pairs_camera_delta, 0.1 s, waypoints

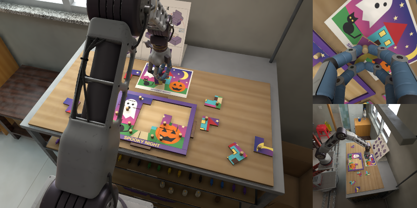R 16 -128 1022, 1 62 78, 76 -52 40, 7, tips 19 -10 146, 18 13 146, -18 5 144, -18 -6 144. Base. Camera 1677, -1 -63 -78

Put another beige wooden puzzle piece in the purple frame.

position x=+7 y=+8 z=-14 rotation rx=-0.4 ry=-6.6 rz=-7.8 grip=-7 thumb thumb_x=+0 thumb_y=+8 thumb_z=-3 index index_x=+0 index_y=-12 index_z=-6 middle middle_x=+0 middle_y=-7 middle_z=-3 ring ring_x=+0 ring_y=+7 ring_z=-3 | base forward=+0 left=-1 turn_left=+0.0
